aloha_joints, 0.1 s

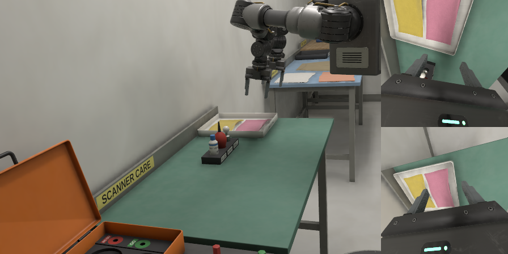R joints 100 19 -118 78 -60 8 39, 641 -181 203, 16 7 -99, -91 -38 -17, 80. L joints 100 3 -114 88 -70 2 107, 560 60 201, 16 7 -99, -91 -37 -17, 80. Torso joints 866. Base. Camera -659 1661 625, 70 -67 -27, -71 -70 -10
[1.748, 0.046, -1.988, 1.528, -1.222, 0.029, 1.866, 0.73, 1.745, 0.324, -2.057, 1.364, -1.042, 0.141, 0.684, 0.73, 0.866, 0.000, 0.000, 0.000]

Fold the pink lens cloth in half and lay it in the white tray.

done
